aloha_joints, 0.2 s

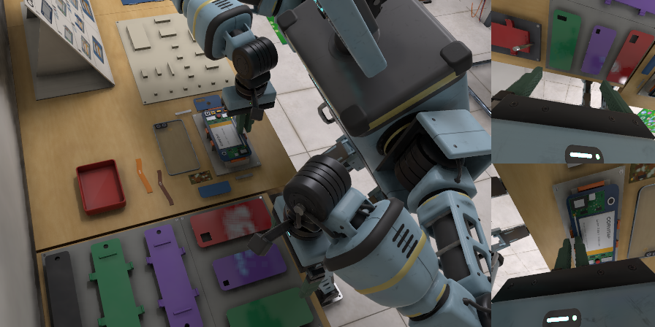R joints 135 24 -90 134 -79 87 19, 317 -65 41, 1 -1 -100, 100 1 1, 9. L joints 135 69 -73 123 110 -111 58, 391 327 152, 0 0 -100, 0 -100 0, 110. Torso joints 317. Base. Camera 654 612 867, -29 -55 -79, -93 35 9
[2.359, 1.206, -1.268, 2.145, 1.926, -1.940, 1.018, 1.00, 2.358, 0.427, -1.574, 2.341, -1.383, 1.510, 0.324, 0.08, 0.317, 0.000, 0.000, 0.000]

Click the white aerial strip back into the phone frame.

[2.359, 1.206, -1.268, 2.145, 1.927, -1.940, 1.019, 1.00, 2.367, 0.429, -1.562, 2.329, -1.365, 1.519, 0.312, 0.09, 0.317, 0.000, 0.000, 0.000]
